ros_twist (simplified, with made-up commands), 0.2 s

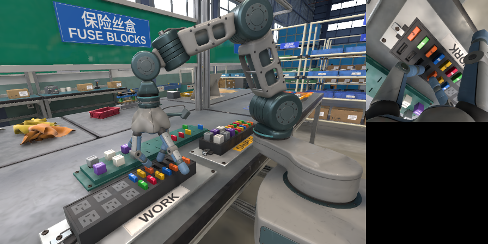R 440 211 76, 0 1 -100, 5 100 1, 21, tips 0 -21 157, 123 0 139, 0 19 156, -123 0 139. Base. Camera 69 504 326, 62 -73 -29, -77 -64 -4

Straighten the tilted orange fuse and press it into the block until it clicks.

twist: {linear: {x: 0.052, y: -0.059, z: 0.102}, angular: {x: 0.00, y: 0.00, z: 0.00}}
gripper: {position: 0.035}
thumb: {thumb_x: 0.000, thumb_y: 0.000, thumb_z: 0.000}
index: {index_x: 0.000, index_y: 0.000, index_z: 0.000}
middle: {middle_x: 0.000, middle_y: 0.005, middle_z: 0.002}
ring: {ring_x: 0.000, ring_y: 0.000, ring_z: 0.000}
cmd_vel: {linear: {x: 0.000, y: 0.000}, angular: {z: 0.00}}
